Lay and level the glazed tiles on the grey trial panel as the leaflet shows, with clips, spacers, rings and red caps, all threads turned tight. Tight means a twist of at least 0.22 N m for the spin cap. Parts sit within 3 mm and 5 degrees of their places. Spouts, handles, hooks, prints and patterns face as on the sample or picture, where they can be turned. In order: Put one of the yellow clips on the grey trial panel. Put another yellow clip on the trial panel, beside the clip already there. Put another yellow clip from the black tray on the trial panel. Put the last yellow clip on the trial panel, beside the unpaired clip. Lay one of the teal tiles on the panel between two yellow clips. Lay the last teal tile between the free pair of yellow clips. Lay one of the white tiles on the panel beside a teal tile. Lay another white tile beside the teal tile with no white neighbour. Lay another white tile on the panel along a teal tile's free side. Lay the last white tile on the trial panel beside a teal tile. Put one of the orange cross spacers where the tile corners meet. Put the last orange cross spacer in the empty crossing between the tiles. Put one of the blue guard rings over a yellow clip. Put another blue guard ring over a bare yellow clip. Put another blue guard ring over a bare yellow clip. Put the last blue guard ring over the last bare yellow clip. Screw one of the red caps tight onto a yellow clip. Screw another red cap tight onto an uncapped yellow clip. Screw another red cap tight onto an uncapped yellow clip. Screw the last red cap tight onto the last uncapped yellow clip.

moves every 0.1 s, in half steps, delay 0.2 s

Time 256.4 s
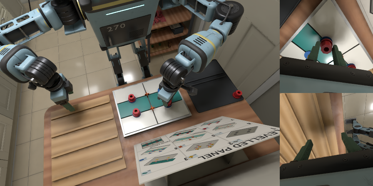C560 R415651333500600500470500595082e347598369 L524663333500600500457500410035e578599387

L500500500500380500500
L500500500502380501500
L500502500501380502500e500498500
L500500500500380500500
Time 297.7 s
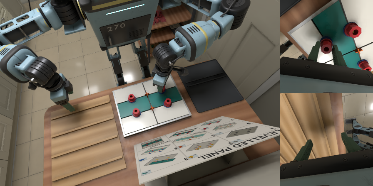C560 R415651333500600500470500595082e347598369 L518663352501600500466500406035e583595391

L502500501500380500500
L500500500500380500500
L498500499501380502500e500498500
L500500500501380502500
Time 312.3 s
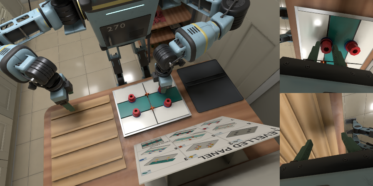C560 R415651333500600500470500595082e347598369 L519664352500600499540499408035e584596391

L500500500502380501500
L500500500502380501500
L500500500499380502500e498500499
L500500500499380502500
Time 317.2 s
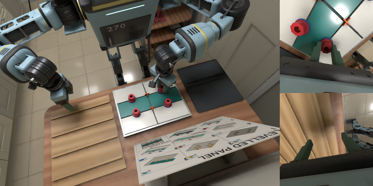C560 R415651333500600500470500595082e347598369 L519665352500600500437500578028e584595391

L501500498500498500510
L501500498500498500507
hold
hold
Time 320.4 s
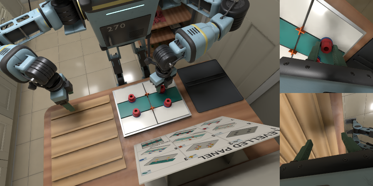C560 R415651333500600500470500595082e347598369 L519665352501600500578499562035e584597391

hold
L500500500499500502465
hold
hold
hold
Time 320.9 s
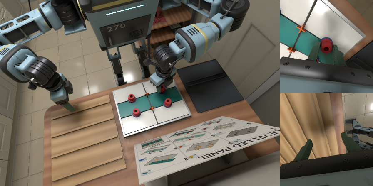C560 R415651333500600500470500595082e347598369 L519665352500600500578500563028e584597391

L500500500501520498500
L500500500501552498500
L500500500498582499500e500496500
L500500500498604499500
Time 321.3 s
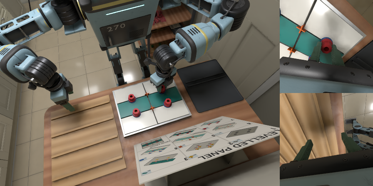C560 R415651333500600500470500595082e347598369 L519665352500600500584500554028e584597391

L500500500501616498500
L500500500501620498500e498496499
L500500500500620500500
L500500500498620499500
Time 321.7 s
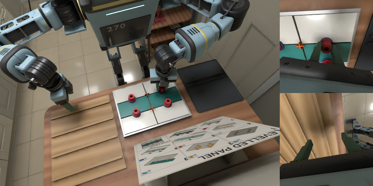C560 R415651333500600500470500595082e347598369 L518665352500600500598500480028e584597391

L501500498499620498500e500496500
L501500498499620498500
L501500498499620498500
L501500498498620499500e500496500
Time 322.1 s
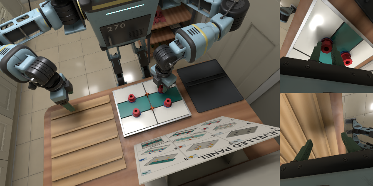C560 R415651333500600500470500595082e347598369 L518665352500600500546500411028e583596391

L501500498498620499500
L501500498498620499500
L501500498498620499500e500498500
L501502498498620499500
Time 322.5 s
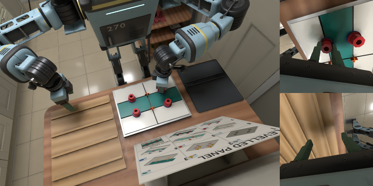C560 R415651333500600500470500595082e347598369 L518665352500600501461501408028e583596391

L501502498498612499500
L501500498498600499500e500496500
L500500500500572500500
L500500500500536500500
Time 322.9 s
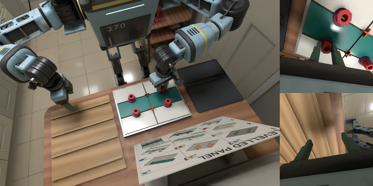C560 R415651333500600500470500595082e347598369 L519665352501600500405501467028e583596391

hold
hold
L499500502500502500510
L499500502500502500508
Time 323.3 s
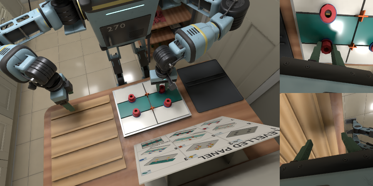C560 R415651333500600500470500595082e347598369 L519665352501600500401501489028e583596391

L500500500
hold
hold
hold
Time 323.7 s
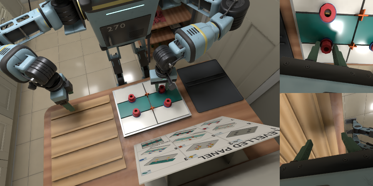C560 R415651333500600500470500595082e347598369 L519665352501600500400501490036e583596391

L500492500
L500482500
L504464501
L512452503
L531446509
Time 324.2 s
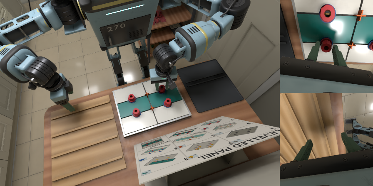C560 R415651333500600500470500595082e347598369 L519661352501600500400501490036e584594391

L553446517e541468539
L574454523e555470555
L588466525
L594482527
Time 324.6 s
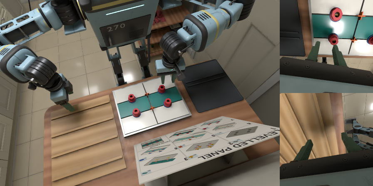C560 R415651333500600500470500595082e347598369 L529650355500600500400500490036e592588399

L588494525
L567500519
L542502512
L519502506
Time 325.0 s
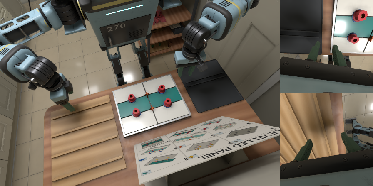C560 R415651333500600500470500595082e347598369 L547648360500600500400500490036e603589413

hold
L500500500
hold
hold
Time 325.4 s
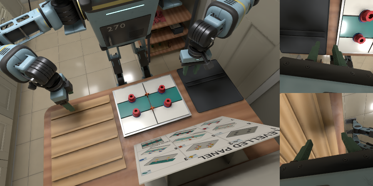C560 R415651333500600500470500595082e347598369 L550648361500600500400500490036e604589415

hold
hold
hold
hold
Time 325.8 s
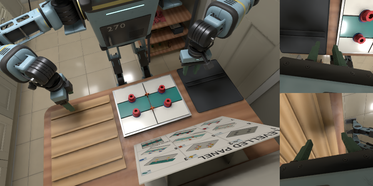C560 R415651333500600500470500595082e347598369 L550648361500600500400500490036e604589415

hold
hold
hold
hold
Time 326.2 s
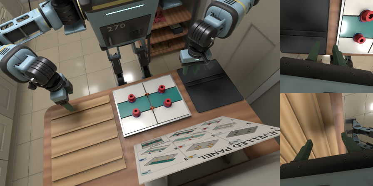C560 R415651333500600500470500595082e347598369 L550648361500600500400500490036e604589415

done
